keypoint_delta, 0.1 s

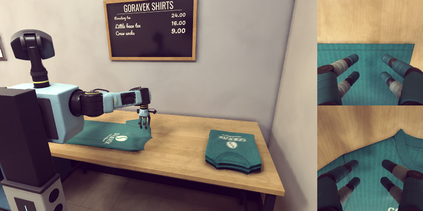R -117 612 1293, -1 100 0, -27 0 -96, 40, tips 18 -28 131, 19 28 131, -19 28 131, -19 -28 131. L -683 611 1455, 1 100 -1, 28 1 96, 40, tips 19 28 131, 19 -28 131, -19 -28 131, -19 28 131. Base. Camera 668, -1 34 94, 100 3 0

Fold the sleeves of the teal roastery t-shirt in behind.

R500501501503500506501501497t500499500i500500501m500500500r500500500 L501501501498499503499500503t500500501i500500500m500500501r500500500 B500500500
